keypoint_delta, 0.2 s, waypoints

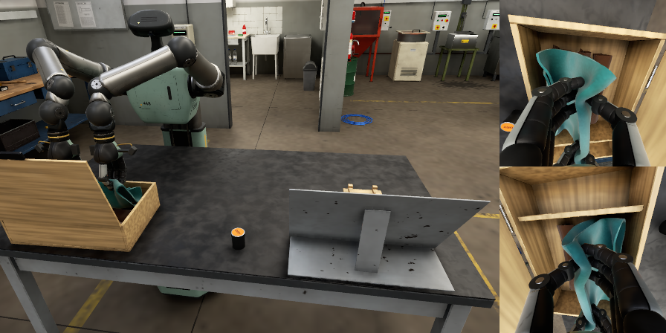R -613 519 910, -1 99 -14, 13 14 98, 7, tips 0 -11 143, 23 7 145, 0 14 146, -23 8 145. L -463 521 896, -1 99 -13, -13 -14 -98, 8, tips 0 11 143, 23 -7 145, 0 -14 147, -23 -9 145. Base. Camera 666, -1 46 89, 100 3 0

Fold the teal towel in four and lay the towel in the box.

R500503497500501505498500490t500512494i500497498m500489496r500497499 L500504496501500506499498491t500489495i500502498m500510496r500504498 B500499500
